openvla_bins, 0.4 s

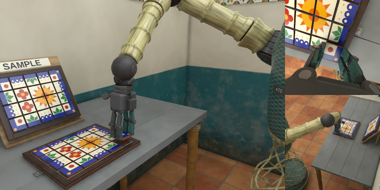R -73 133 801, -4 97 22, 63 -15 77, 49. Base. Camera 410, -1 -96 -28

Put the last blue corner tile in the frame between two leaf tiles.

128 134 130 128 128 128 94 128 128 128
